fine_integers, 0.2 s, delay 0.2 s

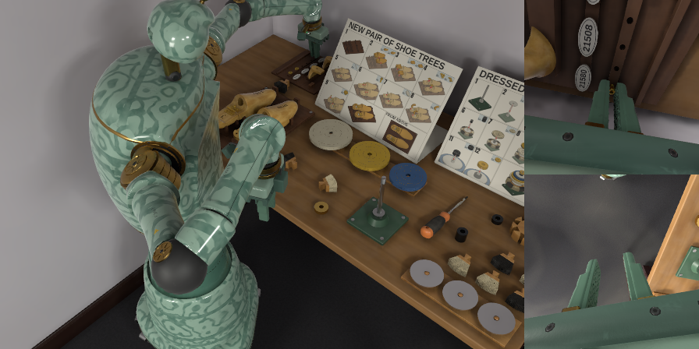R 325 -249 1118, 0 0 -100, 21 98 0, 30. L 367 740 881, 8 8 -99, -80 60 -1, 8. Base. Camera 466 -996 1982, -14 69 -71, 99 13 -6
32483,-24853,111822,-3381,-31211,74,2990,36668,73974,88133,-13536,27153,604,781,0,0,0

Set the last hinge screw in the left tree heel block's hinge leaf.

32470,-24839,111828,-3380,-31211,73,2990,36761,74062,88204,-13534,27143,586,0,12,18,-1
